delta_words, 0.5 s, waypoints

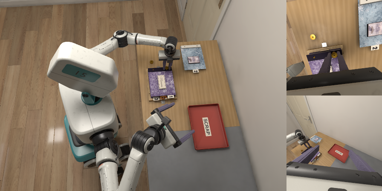R 169 920 323, 63 58 52, 56 13 -82, 128. L 172 1327 826, 0 100 0, 100 0 7, 25. Base. Camera 2193, 1 91 42, 100 -1 0

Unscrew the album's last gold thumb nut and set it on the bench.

R right 1 away 1 L up 6 near 1 ccw 49 close 24 B500500500
